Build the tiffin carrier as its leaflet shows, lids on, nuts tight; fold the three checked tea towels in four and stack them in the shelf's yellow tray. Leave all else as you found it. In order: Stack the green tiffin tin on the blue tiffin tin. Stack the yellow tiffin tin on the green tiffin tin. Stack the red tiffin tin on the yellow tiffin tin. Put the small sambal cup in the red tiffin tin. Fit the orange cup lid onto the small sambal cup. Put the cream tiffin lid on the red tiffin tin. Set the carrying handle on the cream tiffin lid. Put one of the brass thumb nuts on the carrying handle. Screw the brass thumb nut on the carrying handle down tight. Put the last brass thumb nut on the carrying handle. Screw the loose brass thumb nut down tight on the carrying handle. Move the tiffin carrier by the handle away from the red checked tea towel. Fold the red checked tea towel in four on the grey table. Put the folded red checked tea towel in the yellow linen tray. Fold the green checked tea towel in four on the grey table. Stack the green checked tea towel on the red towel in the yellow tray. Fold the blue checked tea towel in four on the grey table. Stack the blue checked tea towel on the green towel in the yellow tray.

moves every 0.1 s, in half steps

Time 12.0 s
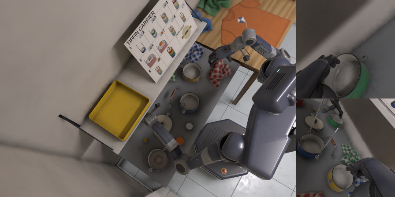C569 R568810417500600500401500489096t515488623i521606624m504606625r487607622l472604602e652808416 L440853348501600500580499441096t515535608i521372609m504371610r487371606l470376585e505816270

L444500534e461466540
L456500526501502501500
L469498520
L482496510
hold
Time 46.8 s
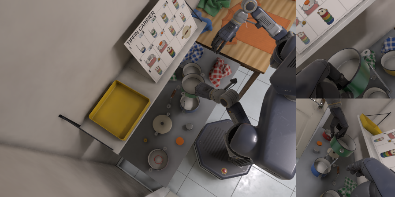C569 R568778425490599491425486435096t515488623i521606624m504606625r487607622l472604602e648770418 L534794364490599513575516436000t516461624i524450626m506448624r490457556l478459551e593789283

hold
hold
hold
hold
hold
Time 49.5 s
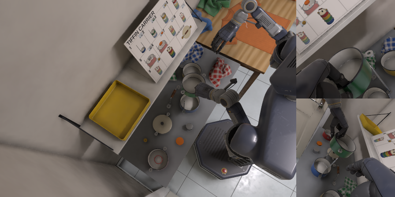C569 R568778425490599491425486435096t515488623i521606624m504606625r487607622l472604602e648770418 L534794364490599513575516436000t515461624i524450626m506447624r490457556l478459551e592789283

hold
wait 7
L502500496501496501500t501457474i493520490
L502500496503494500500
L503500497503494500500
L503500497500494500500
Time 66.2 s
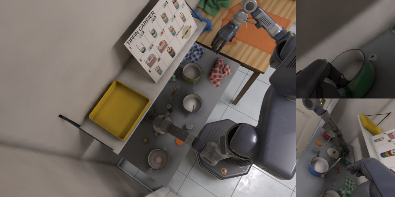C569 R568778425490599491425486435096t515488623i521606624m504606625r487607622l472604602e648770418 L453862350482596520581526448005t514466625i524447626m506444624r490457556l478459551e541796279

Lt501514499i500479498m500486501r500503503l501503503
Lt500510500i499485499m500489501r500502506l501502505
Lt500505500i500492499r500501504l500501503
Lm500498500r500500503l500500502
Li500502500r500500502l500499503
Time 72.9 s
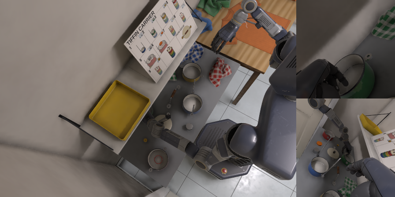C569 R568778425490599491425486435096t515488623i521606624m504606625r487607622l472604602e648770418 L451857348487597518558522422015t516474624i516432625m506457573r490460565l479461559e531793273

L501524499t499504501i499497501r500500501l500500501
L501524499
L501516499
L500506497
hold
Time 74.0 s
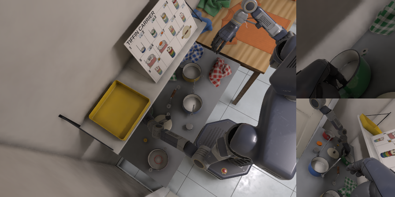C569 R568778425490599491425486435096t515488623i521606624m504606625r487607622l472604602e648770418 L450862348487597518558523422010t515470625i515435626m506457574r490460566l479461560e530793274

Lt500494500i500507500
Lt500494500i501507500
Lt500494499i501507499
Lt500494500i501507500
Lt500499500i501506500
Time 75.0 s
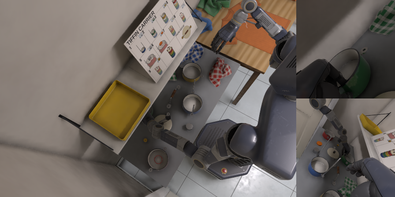C569 R568778425490599491425486435096t515488623i521606624m504606625r487607622l472604602e648770418 L450862348487597518558522422000t515460624i518448625m506457571r490460563l479461557e530793274

Lt503474488i503525486m500500497r500500497l501499498
Lm500500497l501499498
Lm500500497r500500497l501499498
Lm500500497r500500497l500500498
hold
L501496499m500500497r500499497l500500498
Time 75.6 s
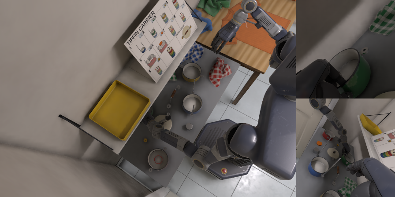C569 R568778425490599491425486435096t515488623i521606624m504606625r487607622l472604602e648770418 L451862348487597518558522422000t515460624i517448625m506456566r490460559l479460554e530793274

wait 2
Lm500499499r499499499l500499499
hold
L501496499
L500490497t505475488r500498499l500499499
L500484497
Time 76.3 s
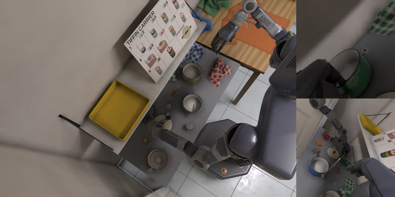C569 R568778425490599491425486435096t515488623i521606624m504606625r487607622l472604602e648770418 L450861348487597518558522422000t515460624i517448625m506455563r490458556l478458552e530793274

L500478497
L501476499
L503478497
L501480499
L501486499
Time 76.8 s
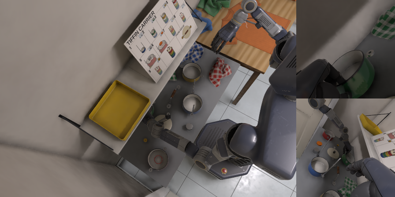C569 R568778425490599491425486435096t515488623i521606624m504606625r487607622l472604602e648770418 L451856348487598518558522422000t514459623i517448625m506455563r490457556l478458551e532793273

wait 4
Lt507476489i504525487
hold
hold
L501498499501500501500t508476489i505526486
hold
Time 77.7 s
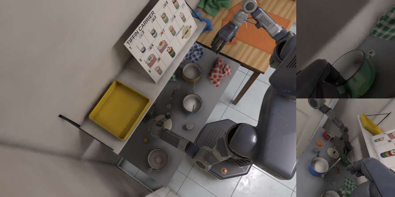C569 R568778425490599491425486435096t515488623i521606624m504606625r487607622l472604602e648770418 L450856348487597518558522422000t514459623i517448625m506455563r490457556l478458551e532793273

hold
Li505525487
hold
hold
hold
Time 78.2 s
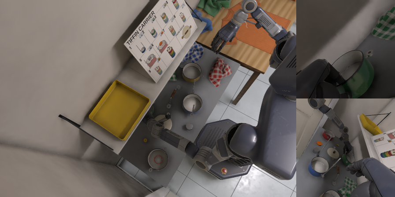C569 R568778425490599491425486435096t515488623i521606624m504606625r487607622l472604602e648770418 L451856348487597518558522422000t514459623i517448625m506455563r490457556l478458551e532793273

hold
hold
hold
hold
hold
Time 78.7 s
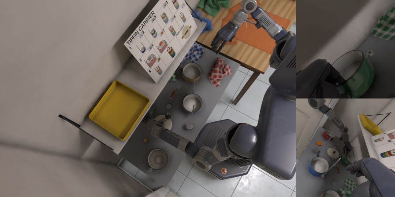C569 R568778425490599491425486435096t515488623i521606624m504606625r487607622l472604602e648770418 L451856348487597518558522422000t514459623i517448625m506455563r490457556l478458551e532793273

hold
hold
Lt509476489
hold
hold
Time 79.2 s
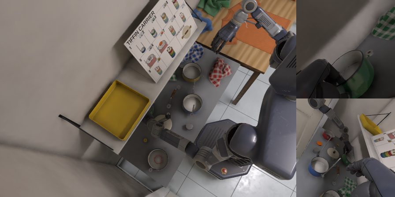C569 R568778425490599491425486435096t515488623i521606624m504606625r487607622l472604602e648770418 L451856348487597518558522422000t514460623i517448625m506455563r490457556l478458551e532793273

hold
hold
hold
hold
hold
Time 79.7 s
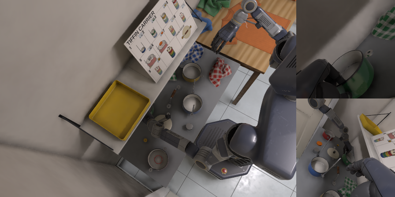C569 R568778425490599491425486435096t515488623i521606624m504606625r487607622l472604602e648770418 L451856348487597518558522422000t514460623i517448625m506455563r490457556l478458551e532793273

hold
hold
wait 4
Lt510476489
hold
hold
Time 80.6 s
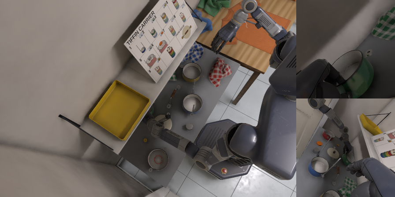C569 R568778425490599491425486435096t515488623i521606624m504606625r487607622l472604602e648770418 L451856348487597518558522422000t515460623i517448625m506455563r490457556l478458551e532793273

hold
hold
hold
hold
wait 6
Le504504510
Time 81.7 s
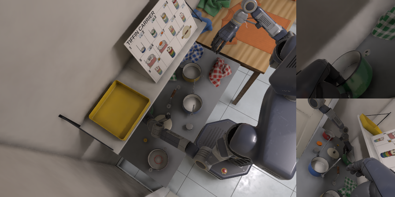C569 R568778425490599491425486435096t515488623i521606624m504606625r487607622l472604602e648770418 L451856348487597518558522422000t515460624i517448625m506455563r490457556l478458551e532793273

Le512506522
Le516508526
Le514508528
Le513506526
Le511504525
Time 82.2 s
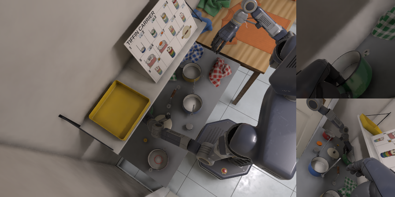C569 R568778425490599491425486435096t515488623i521606624m504606625r487607622l472604602e648770418 L450856348487597518558522422000t515460624i517448625m506455563r490457556l478458551e536795280

Le510504526
Le510502526
Le509502525
Le507502523
Le506500524
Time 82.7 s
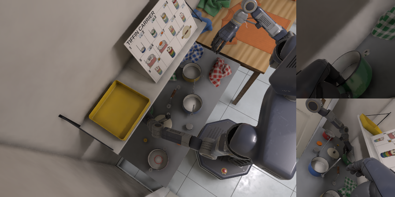C569 R568778425490599491425486435096t515488623i521606624m504606625r487607622l472604602e648770418 L451856348487597518558522422000t515460624i517448625m506455563r490457556l478458551e539796286

Le506500524
Le506500524
Le504498526
Le504498526
Le504498526
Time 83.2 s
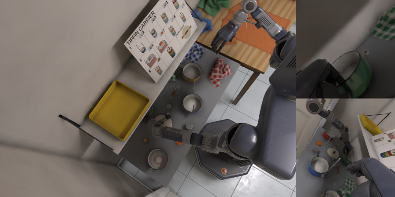C569 R568778425490599491425486435096t515488623i521606624m504606625r487607622l472604602e648770418 L451856348487597518558522422000t515460624i517448625m506455563r490457556l478458551e542796293

L500496497e503496527
Le503494530
Le503494530
Le501494531
Le500492533
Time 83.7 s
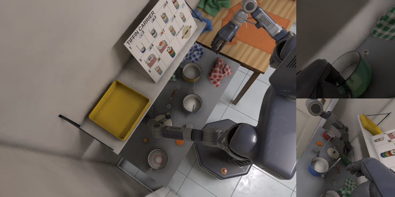C569 R568778425490599491425486435096t515488623i521606624m504606625r487607622l472604602e648770418 L451856348487597518558522422000t515460624i517448625m506455563r490457556l478458551e543794301

Le500490535
Le498488537
Le497486538
L502496496e498486534
L506490495503498503500e509496516
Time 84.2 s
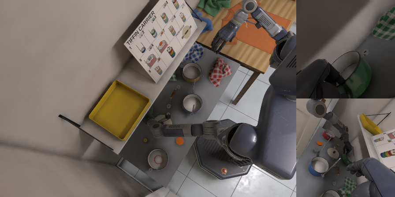C569 R568778425490599491425486435096t515488623i521606624m504606625r487607622l472604602e648770418 L451855348487597518558523422000t515460624i517448625m506455563r490457556l478458551e544791310

L510482491507496505500
L516472485510492508500
L525466480512488508500
L543466473511484506500
L554470465508482506500
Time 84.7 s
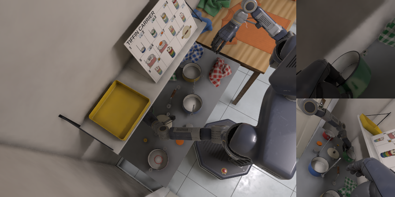C569 R568778425490599491425486435096t515488623i521606624m504606625r487607622l472604602e648770418 L457849344480595524563531429000t516460624i517448625m506455563r490457556l478458551e556796301

L553478463505484506500
L546482467503488503500e505500320
L546486470503490500500e495484354
L556492466503488500500e514476396
L564490464503486500500e542476430
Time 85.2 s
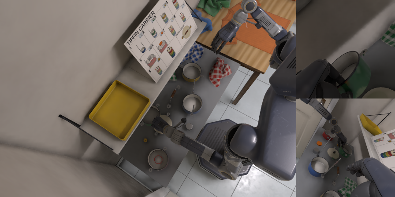C569 R568778424490599491425486435096t515488623i521606624m504606625r487607622l472604602e648770418 L470844335474594523571535438000t516460624i517448625m506455563r490457556l478458551e562795260

L571486463501484499500e562476455
L576478462501482499500
L574466463501482499500
L567452467501482499500
L555436475501482499500i505526486
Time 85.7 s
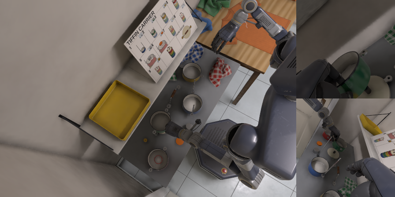C569 R568778424490599491425486435096t515488623i521606624m504606625r487607622l472604602e648770418 L489836324471594519580535451000t516460624i517448625m506455563r490457556l478458551e584787253

L542424484500484500500
L529416490500486500500
L520412495500488500500
L517410498500490500500
L518412500500490500500
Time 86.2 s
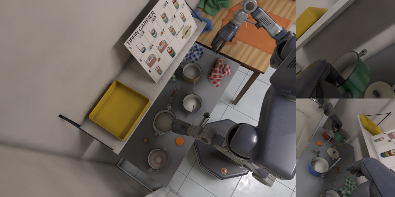C569 R568778425490599491425486435096t515488623i521606624m504606625r487607622l472604602e648770418 L497814322469594515586535462000t516460624i517448625m506455563r490457556l478458551e596782256

L521414505500488500500
L528418513500488500500
L537430526500488500500e481516512
L546450539500488500500e470522511
L551468548501488501500e461528513
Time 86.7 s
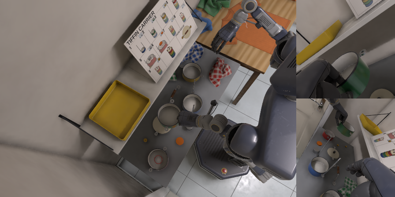C569 R568778425490599491425486435096t515488623i521606624m504606625r487607622l472604602e648770418 L506794328468594511590534472000t516460624i517448625m506455563r490457556l478458551e593785260

L554484551501488501500e452532519
L555494555500488500500e442534528
L555498558500490500500t507476490e428538540
L550498552500492500500e422536545
L536500535500494500500e431526540
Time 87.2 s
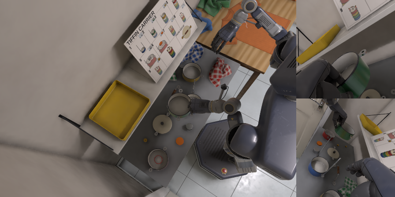C569 R568778425490599491425486435096t515488623i521606624m504606625r487607622l472604602e648770418 L520792343466594508592535483000t516460624i517448625m506455563r490457556l478458551e577794269

L526500525e444518534
L523500520500498500500e456512532
L523500517500496500500e474506531
L527502524500496500500e522498534
L540500539500494500500e587482543
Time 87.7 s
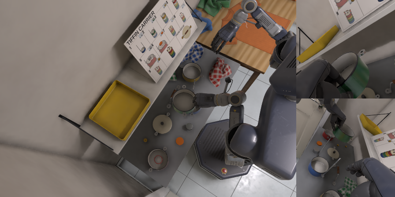C569 R568778425490599491425486435096t515488623i521606624m504606625r487607622l472604602e648770418 L526792350466594506593534487000t516460624i517448625m506455563r490457556l478458551e570797277

L552496552500492500500e610470554
L556496557501490501500e592464555
L551498554501492501500e563468549
L542500543501494501500e535478542
L528504528501494501500e512490532
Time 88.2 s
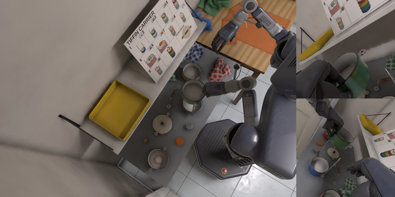C569 R568778425490599491425486435096t515488623i521606624m504606625r487607622l472604602e648770418 L540792364466594503594534494000t516460624i517448625m506455563r490457556l478458551e592789291

L516512512e499498514
L507514502
L503508497i505527485
hold
hold
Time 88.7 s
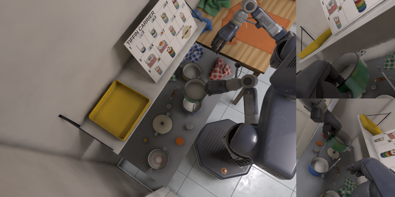C569 R568778425490599491425486435096t515488623i521606624m504606625r487607622l472604602e648770418 L542795366465594503594535496000t516460624i517448625m506455563r490457556l478458551e591789292

hold
hold
hold
L500500494
hold
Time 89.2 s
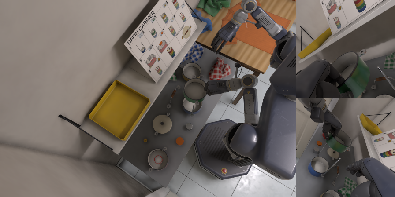C569 R568778425490599491425486435096t515488623i521606624m504606625r487607622l472604602e648770418 L542795366466594503594535496000t516460624i517448625m506455563r490457556l478458551e591789292

hold
L500498497500502500500
L500498497500506500500e506498495
L499500496499508501500e510496491
L500500497500508500500e508498490
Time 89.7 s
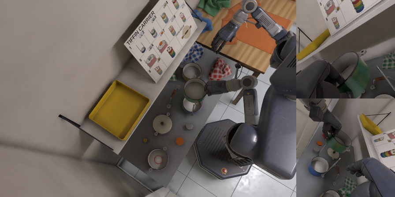C569 R568778425490599491425486435096t515488623i521606624m504606625r487607622l472604602e648770418 L542795366466594503594534492000t516460624i517448625m506455563r490457556l478458551e592789290

L500500497500508500500t506476489i505527485
L499498496499508499500
L500498497499508499500
L500502497500508500500
L499508496500508500500
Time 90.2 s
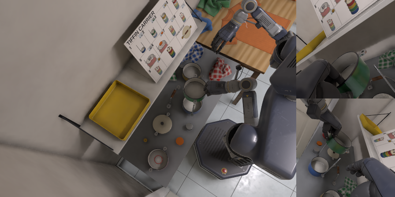C569 R568778425490599491425486435096t515488623i521606624m504606625r487607622l472604602e647770418 L542796366468595505593533485000t516460624i517448625m506455563r490457556l478458551e591790288

L499516496
L502526496
L503532497
L500532497
L500530497
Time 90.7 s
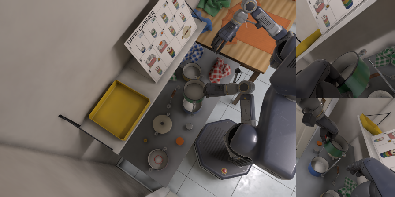C569 R568778425490599491425486435096t515488623i521606624m504606625r487607622l472604602e648770418 L542803366468595506593532483000t516460624i517448625m506455563r490457556l478458551e587792285

L502524496
L502518496
hold
L500500497
hold
